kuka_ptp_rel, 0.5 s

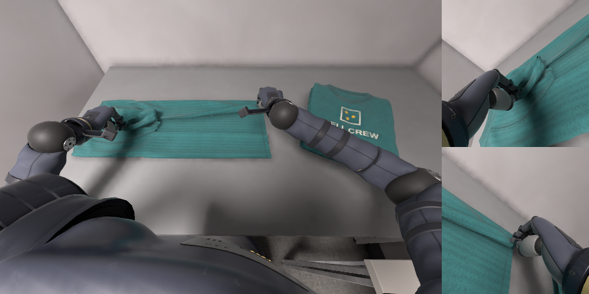R joints 61 23 -76 101 11 -65 66, 614 16 37, 39 11 -92, 88 26 40, 0, tips 13 55 118, 20 55 125, 2 57 125, -12 51 122, -27 54 109. L joints -37 36 45 140 38 -65 22, 363 454 46, 27 8 -96, -92 -28 -28, 0, tips 14 -51 120, 21 -55 126, 4 -52 124, -13 -48 122, -27 -50 109. Torso joints 594. Base. Head 17 57. Camera 117 21 492, 52 16 -84, 29 -96 0

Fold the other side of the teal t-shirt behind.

R: PTP_REL {A1 1.15, A2 -0.11, A3 0.64, A4 0.03, A5 5.64, A6 -2.09, A7 -2.12}
R: GRIP(27.0)
R: SET_thumb({thumb_x -1.7, thumb_y -38.0, thumb_z 11.0})
R: SET_index({index_x 0.9, index_y 24.9, index_z 5.6})
R: SET_middle({middle_x 0.8, middle_y 18.0, middle_z 3.1})
R: SET_ring({ring_x 0.5, ring_y 12.4, ring_z -0.1})
R: SET_little({little_x 0.4, little_y 10.9, little_z 0.0})
L: PTP_REL {A1 1.02, A2 2.62, A3 -0.19, A4 0.45, A5 0.78, A6 -6.24, A7 3.42}
L: GRIP(21.9)
L: SET_thumb({thumb_x -2.7, thumb_y 37.5, thumb_z 11.0})
L: SET_index({index_x 1.4, index_y -24.7, index_z 6.0})
L: SET_middle({middle_x -0.3, middle_y -16.1, middle_z 3.7})
L: SET_ring({ring_x 0.0, ring_y -13.5, ring_z 0.0})
L: SET_little({little_x 0.6, little_y -13.3, little_z -0.1})
